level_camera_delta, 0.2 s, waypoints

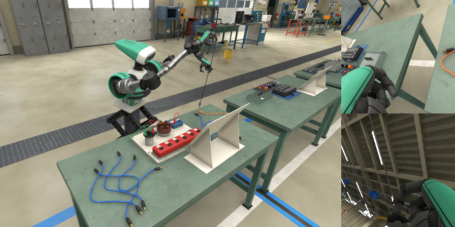R 330 254 1528, 98 18 6, 14 -90 41, 0, tips 17 34 107, 24 55 108, 7 45 63, -10 43 56, -22 42 51. L 330 593 1839, 0 100 -1, -99 0 11, 16, tips 18 -25 106, 17 -68 108, 6 -44 74, -10 -40 66, -21 -39 60. Base. Camera 917, 2 48 88, 100 -4 0

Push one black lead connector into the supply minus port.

R516519516492507504499t504512493i496490493r500500500l500500500 L500500500500500500501t500500500i500500500m500500500r500500500l501500499 B500500500
